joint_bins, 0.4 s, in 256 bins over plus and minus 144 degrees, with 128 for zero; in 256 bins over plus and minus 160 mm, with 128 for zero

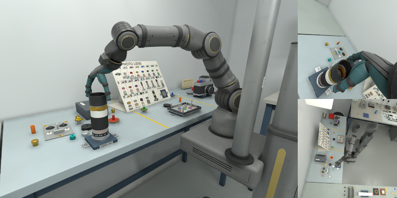R joints -64 29 13 64 -39 68 64, 293 498 174, 0 1 -100, 94 33 0, 79, tips 12 -5 104, 20 87 105, 5 86 105. Torso joints 462. Base. Camera -222 712 314, 73 -63 -27, -65 -76 2

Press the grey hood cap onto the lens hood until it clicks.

129 127 128 126 129 131 127 241 128 128 128 128 125 128 128 127 128 128 128 128 128
